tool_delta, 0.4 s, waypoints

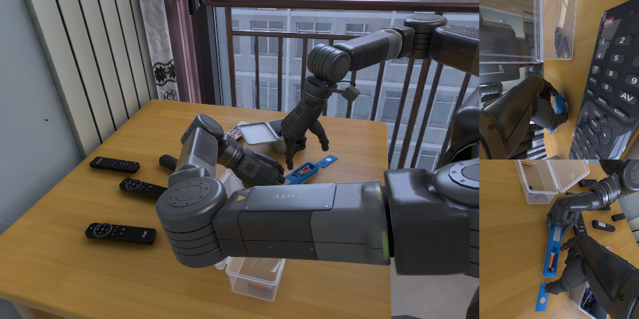R 138 513 732, 25 97 7, -89 26 -38, 57, tips 15 -2 125, 15 96 125, 6 44 75, -10 40 66, -21 39 59. L 57 560 659, 48 76 43, -66 0 75, 20, tips 14 -23 124, 14 -71 125, 7 -45 62, -10 -43 56, -22 -42 51. Base. Camera 573, -3 58 82, 100 5 0

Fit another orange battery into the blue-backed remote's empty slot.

R500496495510485462499t500500500i500500501m500500499l500500500 L503499503501501499485t508459483i508540483m500500500r499500501l500500500 B500500500
